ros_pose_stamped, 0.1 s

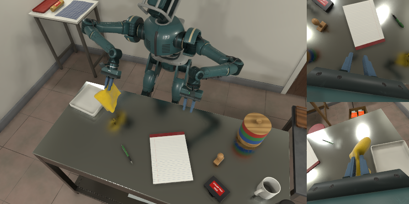R 547 -138 207, 67 -2 -75, -2 -100 0, 13. L 505 351 200, 40 1 -92, 0 -100 -1, 30. Base. Camera 1219 524 1162, -55 -30 -78, -42 91 -5
right_pose: {position: {x: 0.5472, y: -0.1385, z: 0.2070}, orientation: {x: 0.934, y: -0.009, z: 0.356, w: 0.006}}
right_gripper: {position: 0.0126}
left_pose: {position: {x: 0.5045, y: 0.3506, z: 0.2003}, orientation: {x: -0.979, y: 0.001, z: -0.206, w: 0.003}}
left_gripper: {position: 0.0299}
base: {forward: 0.0000, left: 0.0000, turn_left: 0.000}

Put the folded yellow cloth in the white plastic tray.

right_pose: {position: {x: 0.5472, y: -0.1385, z: 0.2072}, orientation: {x: 0.934, y: -0.010, z: 0.357, w: 0.007}}
right_gripper: {position: 0.0066}
left_pose: {position: {x: 0.5045, y: 0.3507, z: 0.2003}, orientation: {x: -0.979, y: 0.001, z: -0.206, w: 0.003}}
base: {forward: -0.0001, left: 0.0001, turn_left: 0.000}
